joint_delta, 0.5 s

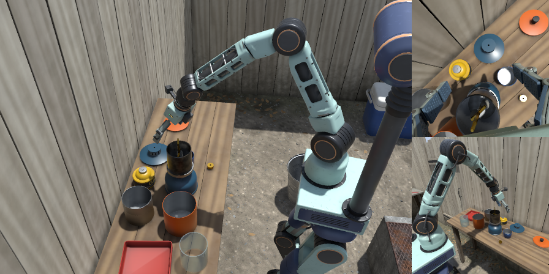R joints 22 28 26 106 -42 30 -129, 616 -52 247, 41 -15 -90, -33 -94 0, 124. Torso joints 418. Base. Camera 147 981 1236, 22 -71 -67, -96 -29 -1

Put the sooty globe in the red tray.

R539382578577589533442500 B500500500
